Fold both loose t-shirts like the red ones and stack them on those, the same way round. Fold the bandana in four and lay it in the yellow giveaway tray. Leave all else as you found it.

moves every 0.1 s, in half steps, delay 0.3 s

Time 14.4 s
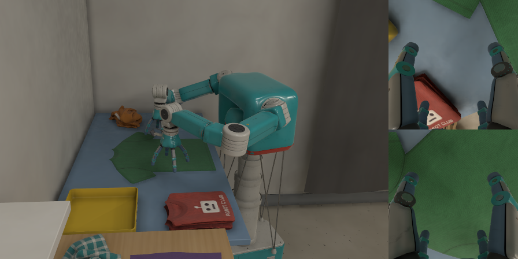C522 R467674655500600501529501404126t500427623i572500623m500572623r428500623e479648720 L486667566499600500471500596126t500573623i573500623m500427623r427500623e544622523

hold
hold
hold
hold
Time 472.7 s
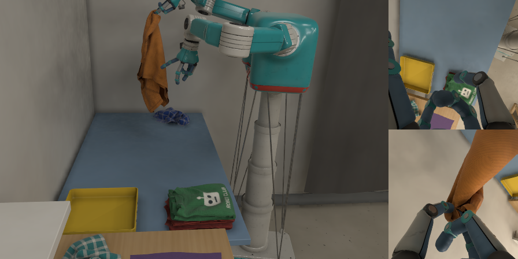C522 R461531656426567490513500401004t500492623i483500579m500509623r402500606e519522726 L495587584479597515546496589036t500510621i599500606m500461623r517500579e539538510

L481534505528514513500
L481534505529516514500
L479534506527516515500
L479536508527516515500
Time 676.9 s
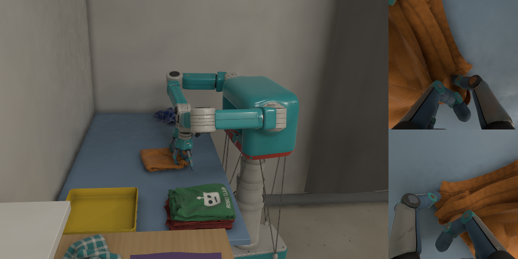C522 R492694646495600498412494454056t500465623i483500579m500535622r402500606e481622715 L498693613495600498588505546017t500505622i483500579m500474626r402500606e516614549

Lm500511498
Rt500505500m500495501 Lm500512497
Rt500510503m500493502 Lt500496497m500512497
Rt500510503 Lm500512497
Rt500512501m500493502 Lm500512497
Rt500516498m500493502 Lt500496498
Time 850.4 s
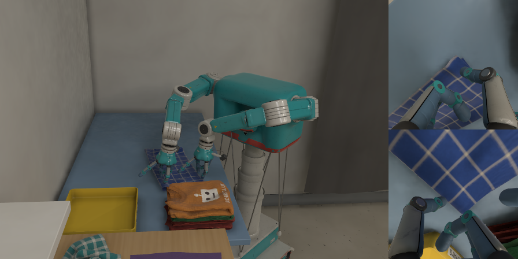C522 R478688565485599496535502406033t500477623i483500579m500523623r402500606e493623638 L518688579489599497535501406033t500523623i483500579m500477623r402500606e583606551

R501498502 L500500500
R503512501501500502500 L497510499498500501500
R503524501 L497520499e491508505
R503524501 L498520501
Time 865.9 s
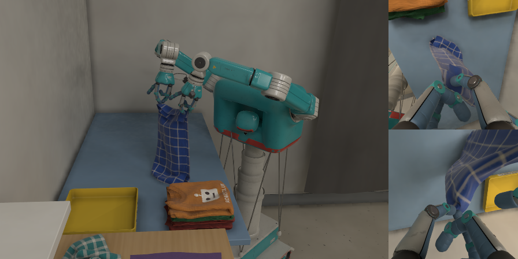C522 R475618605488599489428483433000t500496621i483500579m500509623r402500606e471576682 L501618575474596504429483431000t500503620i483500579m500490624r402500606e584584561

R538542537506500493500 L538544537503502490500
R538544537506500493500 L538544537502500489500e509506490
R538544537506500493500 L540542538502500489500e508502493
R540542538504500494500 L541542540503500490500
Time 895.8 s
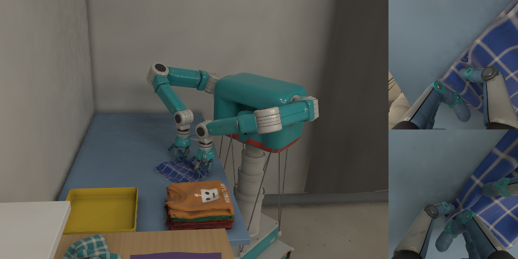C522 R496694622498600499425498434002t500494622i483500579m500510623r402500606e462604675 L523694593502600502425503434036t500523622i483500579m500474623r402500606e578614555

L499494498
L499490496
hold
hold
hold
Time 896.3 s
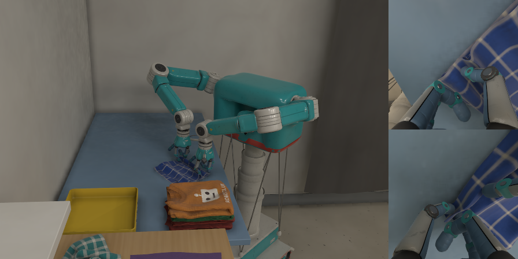C522 R496694622499600499425498434002t500494622i483500579m500510623r402500606e462604675 L522693593502600502425503434038t500525623i483500579m500474623r402500606e578614555

Lt500499500m500501500
hold
hold
Lm500501500
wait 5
L498500501501500497500
L497502499
L497504499501500497500
L500504500
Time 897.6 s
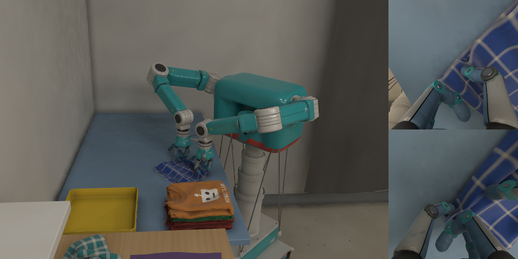C522 R496694622499600499425498434002t500494622i483500579m500510623r402500606e462604675 L522693592502600502425503434037t500525623i483500579m500475623r402500606e578614555

hold
hold
L503502503498500501500
L503502503497500503500
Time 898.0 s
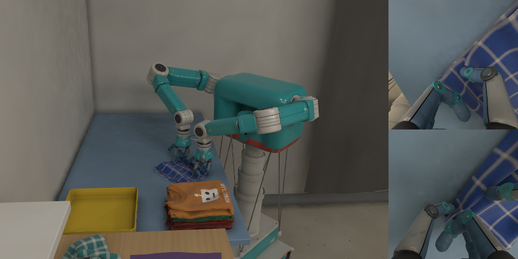C522 R496694622498600499425498434002t500494622i483500579m500510623r402500606e462604675 L522694592503600503425505434035t500524622i483500579m500475623r402500606e577615555

hold
hold
Lt500493501m500507500
hold
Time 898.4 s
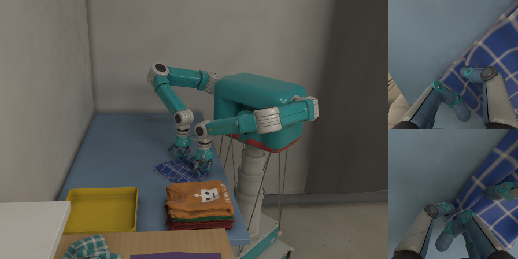C522 R496694622499600499425498434002t500494622i483500579m500510623r402500606e462604675 L522694592502600501425502434036t500524622i483500579m500475623r402500606e577614555

hold
hold
hold
hold
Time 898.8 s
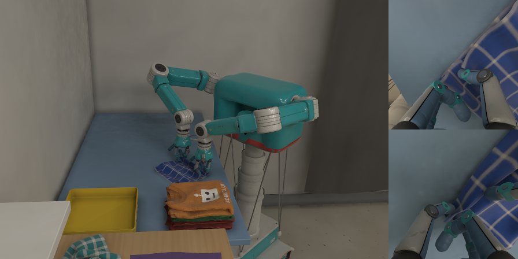C522 R496694622499600499425498434002t500494622i483500579m500510623r402500606e462604675 L521694592502600501425502434023t500517623i483500579m500481623r402500606e577614555

hold
hold
Lt500498499
Lt500497498
Lt500497498
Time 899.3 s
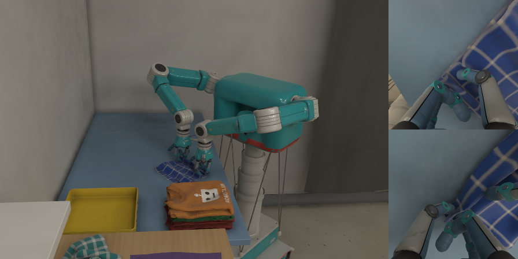C522 R496694622499600499425498434002t500494622i483500579m500510623r402500606e462604675 L521694592502600501425502434022t500517623i483500579m500482623r402500606e577614555

Lt500498498
hold
hold
hold
L500498500501500497500
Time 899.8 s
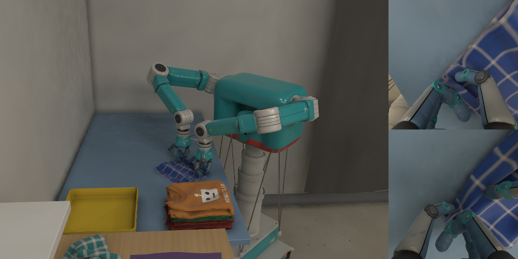C522 R496694622499600499425498434002t500494622i483500579m500510623r402500606e462604675 L522694592502600502425503434017t500513620i483500579m500482623r402500606e577614555

L500498500503500497500
hold
hold
Lt500492500m500507500
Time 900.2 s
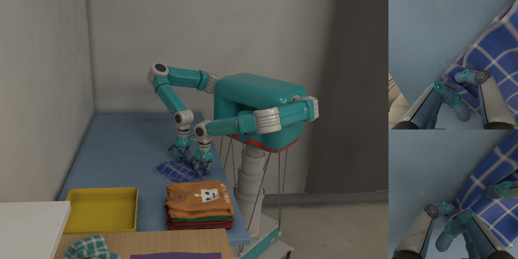C522 R496694622499600499425498434002t500494622i483500579m500510623r402500606e462604675 L522694592504600503425505434017t500513620i483500579m500482623r402500606e577615555

Lt500487498m500508500
Lm500509499
Lt500494499m500510497
Lm500511496
Lt500497499m500512495
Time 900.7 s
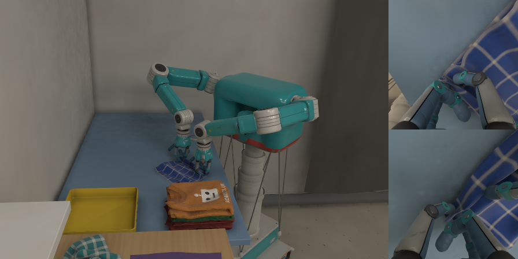C522 R496694622499600499425498434002t500494622i483500579m500510623r402500606e462604675 L522694592504600503425505434007t500506620i483500579m500486623r402500606e577615555

Lt500497498
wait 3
R499486498 L500490500
R497474497 L500476500
R493464494 L500462500
R494458496 L498452501e503468501
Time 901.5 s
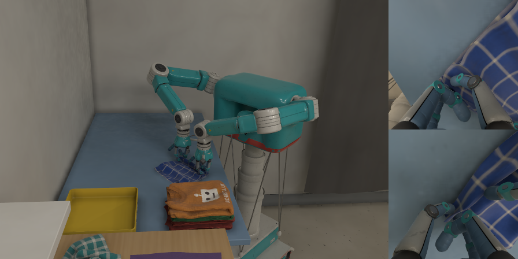C522 R496694622499600499425498434002t500494622i483500579m500510623r402500606e462604675 L522694592504600503425505434001t500503620i483500579m500489624r402500606e577615555

R493454494 L497450497497500503500
R493454494 L496454495495500504500
R494462496 L494460496495500504500
R496470495 L494466496497500503500
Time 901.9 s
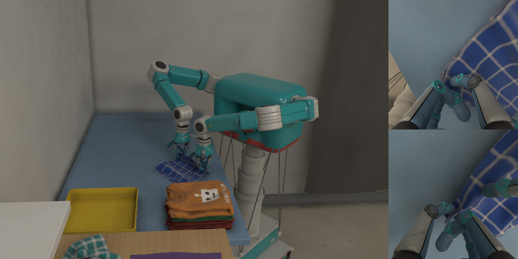C522 R494686621499600499425498434002t500494622i483500579m500510623r402500606e462599677 L521686592503600503425504434000t500503620i483500579m500490623r402500606e578608555

R497482499 L497480497
hold
hold
hold
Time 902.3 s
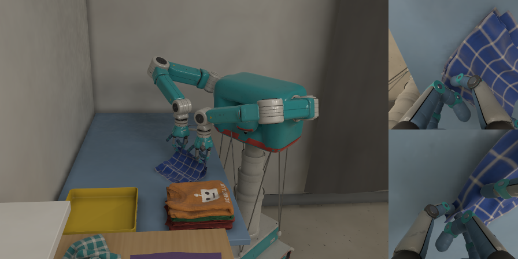C522 R493680620499600499425498434002t500494622i483500579m500510623r402500606e462596678 L520678591500600500425500434000t500503620i483500579m500490623r402500606e579605555

hold
R503506503 L503506503
R506516504 L507516506
R507522506501500497500 L507524506502500499500
R504526505 L504526505
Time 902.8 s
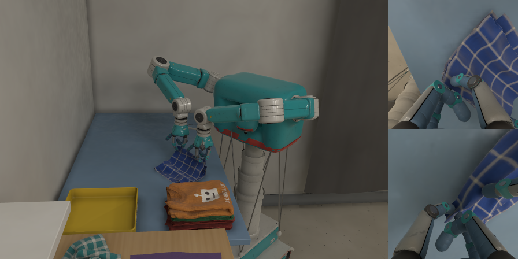C522 R493679620499600499425498434002t500494622i483500579m500510623r402500606e462597678 L520678590500600500425500434000t500503620i483500579m500490623r402500606e579605555

R503530503 L503528503501500497500
R503530503 L503530501501502497500
R500530500498500501500 L500532500
R497530497e502514489 L497530497502500499500e494518502
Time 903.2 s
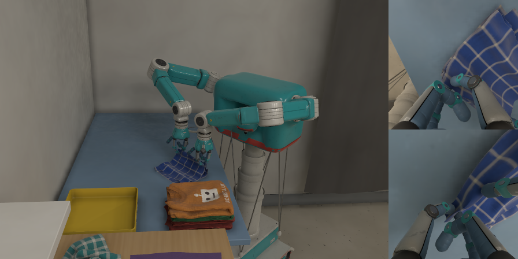C522 R494685620500600500425500434002t500494622i483500579m500510623r402500606e461601677 L521684591501600501425502434000t500503620i483500579m500490623r402500606e578609555

R491526493497502503500 L491524493e493514505
R487518488496500506500 L487518488
R487514488 L487514488
R487510490498500501500 L489510489
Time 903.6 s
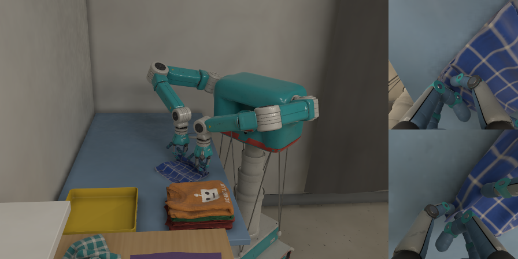C522 R493692620499600499425499434002t500494622i483500579m500509623r402500606e462604675 L520691591503600502425504434000t500503620i483500579m500490624r402500606e577613556

hold
R496504500t500505497 L499504496
hold
R498504501
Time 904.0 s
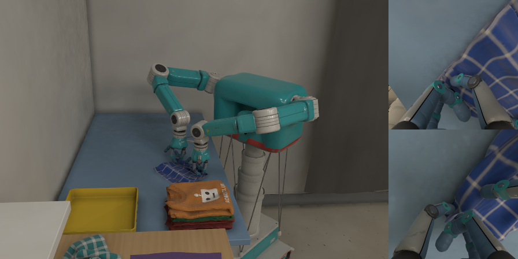C522 R491695617497600497425496434002t500495621i483500579m500510624r402500606e462605674 L517693589502600503425504434000t500503620i483500579m500489624r402500606e576615556

hold
R498502501
hold
L501502497
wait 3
Lt500512502m500496500
hold
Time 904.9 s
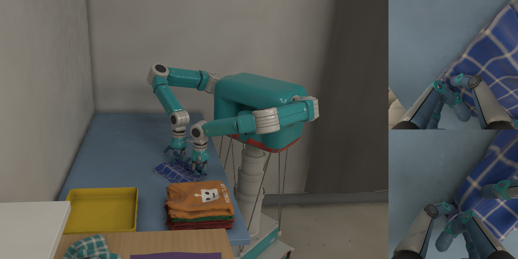C522 R491695617497600496425496434002t500495621i483500579m500510624r402500606e462605674 L517693588503600503425504434000t500503620i483500579m500489624r402500606e576615556

Lt500512502
Lt500512501m500497500
Lt500512501
Lt500512500
Lt500511500
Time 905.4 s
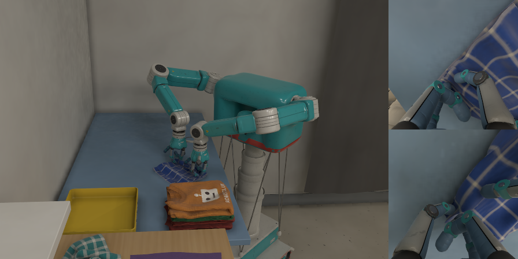C522 R491695617497600496425496434002t500495621i483500579m500510624r402500606e462605674 L517694588502600502425504434014t500513620i483500579m500486623r402500606e576615556

hold
L501500502
hold
Lt500505503
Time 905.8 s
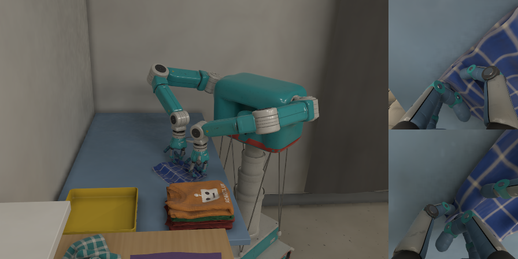C522 R491695617497600496425496434002t500495621i483500579m500510624r402500606e462605674 L517694588502600502425503434026t500524618i483500579m500485623r402500606e576615556

Lt500508505
hold
hold
Rt500497499m500503499
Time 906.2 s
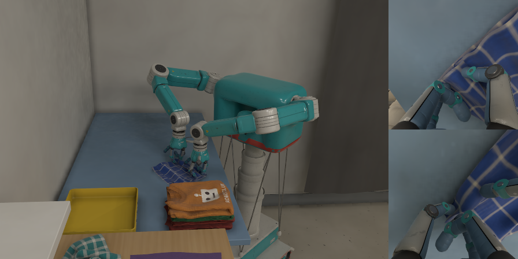C522 R491695617497600496425496434002t500495621i483500579m500510624r402500606e462605674 L517694588502600502425503434027t500526619i483500579m500485623r402500606e576615556

Rm500507500
Rm500507500
Rm500507500
Rm500507499
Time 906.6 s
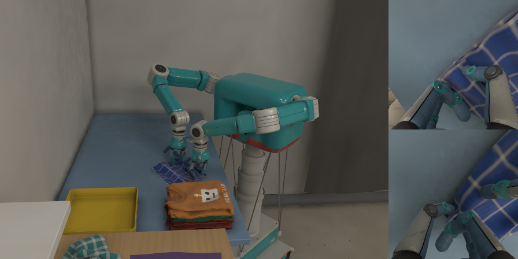C522 R490695617497600497425496434004t500494620i483500579m500511623r402500606e462605674 L517693588502600502425503434029t500528621i483500579m500485623r402500606e576615556

Rm500508500
Rm500509500
Rm500510501
Rm500511501
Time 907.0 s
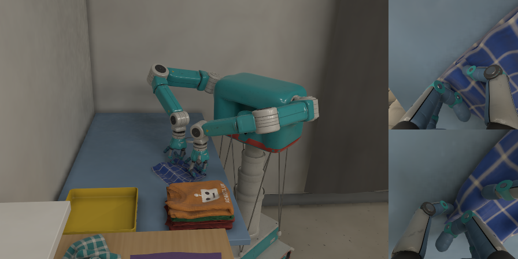C522 R490695617497600497425496434013t500492620i483500579m500519622r402500606e462605674 L517693588502600502425503434029t500528622i483500579m500485623r402500606e576615556

hold
hold
hold
hold
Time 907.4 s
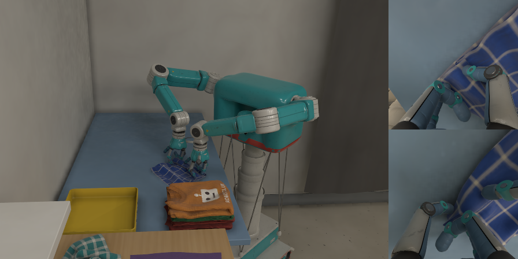C522 R490695617497600497425496434025t500492620i483500579m500531623r402500606e462605674 L517693588502600502425503434029t500528622i483500579m500485623r402500606e576615556

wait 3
R500488500 L502496499
R500480500 L502490499
R500478500 L503486501
R502480499502500499500 L501482504
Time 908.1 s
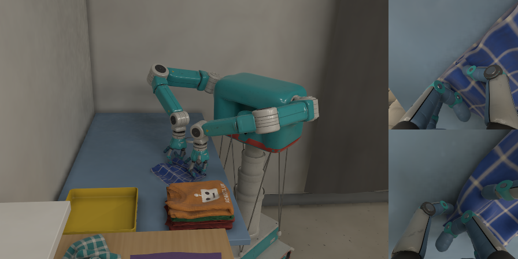C522 R490695617497600497425496434027t500492620i483500579m500533623r402500606e462605674 L517693588502600502425503434029t500528622i483500579m500485623r402500606e576615556

R501482497505500496500 L503482507502500499500
R498486494506500493500 L504484511
R498490494507500491500 L506488515
R500494494508500493500 L506490515499500498500
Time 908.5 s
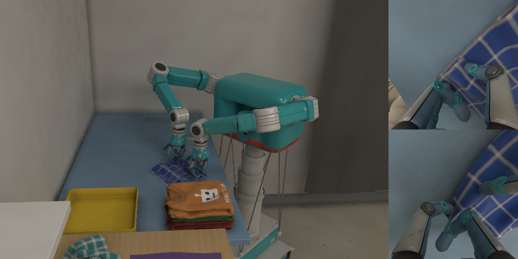C522 R490691617498600498425498434027t500492620i483500579m500533623r402500606e462603675 L517690589503600503425504434034t500533623i483500579m500485623r402500606e577614556

R500496496505500496500 L506494510
hold
hold
hold
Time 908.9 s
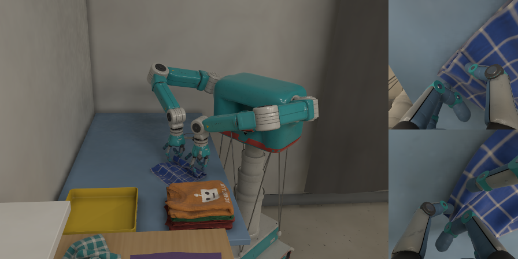C522 R490690616503600503425504434027t500492620i483500579m500533623r402500606e462604674 L518689591504600503425505434034t500533623i483500579m500485623r402500606e576613556

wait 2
Lt500487501m500493499
hold
Lt500486500m500492500
Lt500490499m500490501
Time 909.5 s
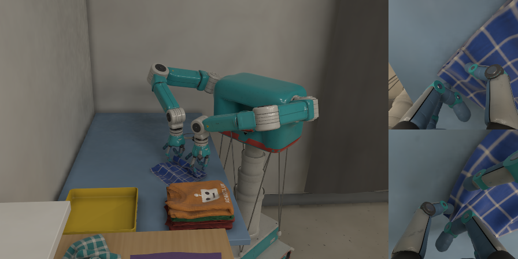C522 R490690615504600503425505434027t500492620i483500579m500533623r402500606e462604674 L519689591504600503425505434034t500532623i483500579m500485623r402500606e576612556

Lm500491501
hold
hold
hold
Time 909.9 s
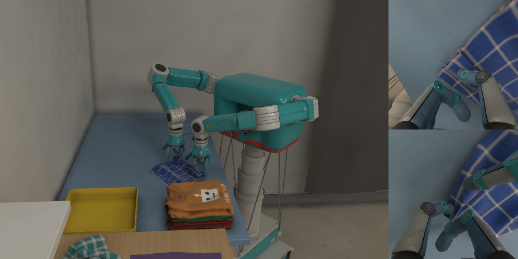C522 R490690615504600503425505434027t500492620i483500579m500533623r402500606e462604674 L519689591504600503425505434027t500516624i483500579m500475623r402500606e576613556

hold
Lt500498499
Lt500497498
hold
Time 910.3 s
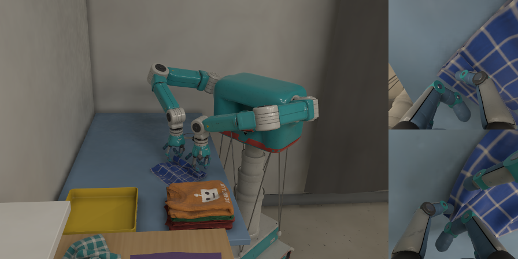C522 R490690615504600503425505434027t500492620i483500579m500533623r402500606e462604674 L519689591504600503425505434030t500514623i483500579m500471623r402500606e576613556

hold
Lt500499499
Rt500495500m500491500
Rt500488501m500493502
Rt500488501m500493502 Lt500499499
Rt500488500m500493501
Rm500491499
Rm500490498
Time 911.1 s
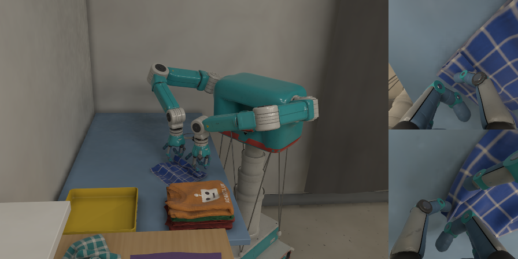C522 R490690615504600503425505434030t500484621i483500579m500528624r402500606e462604674 L519689591504600503425505434027t500510621i483500579m500470623r402500606e576613556

Rt500496501m500491498
Rt500494503
hold
hold
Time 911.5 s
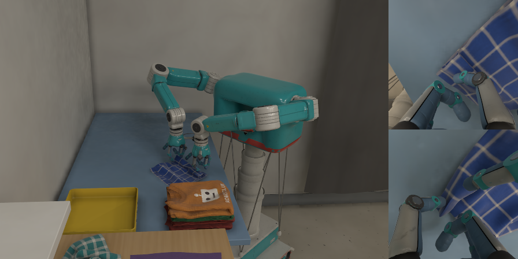C522 R490690615504600503425505434029t500475621i483500579m500517624r402500606e462604674 L519689591504600503425505434026t500509620i483500579m500470623r402500606e576613556

hold
hold
Lt500504500
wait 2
Lt500501500
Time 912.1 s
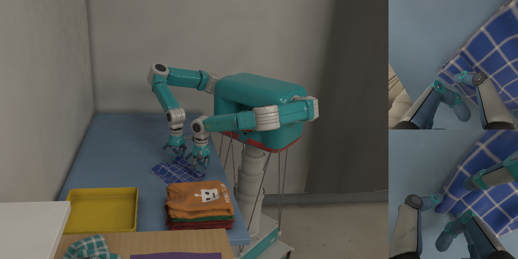C522 R490690615504600503425505434030t500470623i483500579m500514623r402500606e462604674 L519689591504600503425505434026t500509620i483500579m500470623r402500606e576613556

hold
hold
hold
hold
Lt500500501
hold
hold
Rt500504500
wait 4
